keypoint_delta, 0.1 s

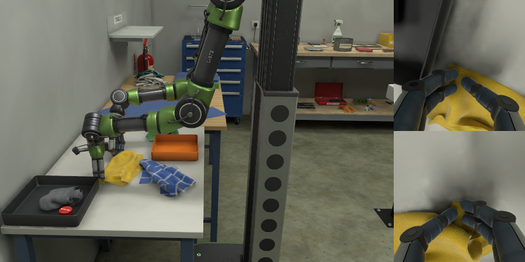R -337 667 1406, 0 100 0, 27 0 96, 4, tips 0 -11 146, 12 10 147, -12 10 146. L -360 662 1206, 0 100 -1, -25 1 97, 4, tips 0 11 145, 12 -10 146, -12 -10 146. Base. Camera 686, 0 37 93, 100 -1 0

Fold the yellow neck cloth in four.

R500503501499499496502499505t500499499i500501499m500500500 L499502498499499505501499496t500500500i500496501m500500500 B500500500
